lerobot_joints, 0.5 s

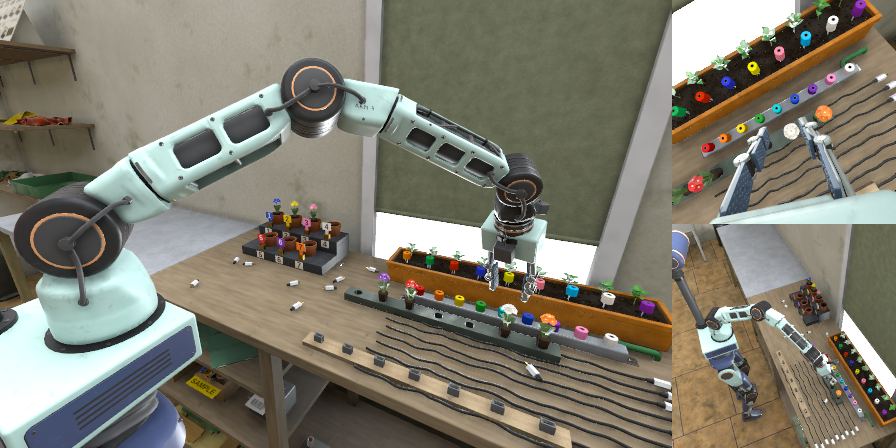R joints 38 59 -25 61 48 50 -61, 558 -526 150, 41 -10 -91, -25 -97 -1, 52. Torso joints 442. Base. Camera -149 -494 516, 82 46 -35, 49 -87 -1
{"j1.pos": 38.2, "j2.pos": 59.0, "j3.pos": -24.9, "j4.pos": 60.8, "j5.pos": 48.1, "j6.pos": 50.1, "j7.pos": -61.2, "grip.pos": 38, "t1.pos": 441.6, "forward.pos": 0.0, "left.pos": 0.0, "turn_left.pos": 0.0}

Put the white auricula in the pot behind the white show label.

{"j1.pos": 39.4, "j2.pos": 60.8, "j3.pos": -24.1, "j4.pos": 60.0, "j5.pos": 48.7, "j6.pos": 48.6, "j7.pos": -62.4, "grip.pos": 38, "t1.pos": 441.6, "forward.pos": 0.0, "left.pos": 0.0, "turn_left.pos": 0.0}
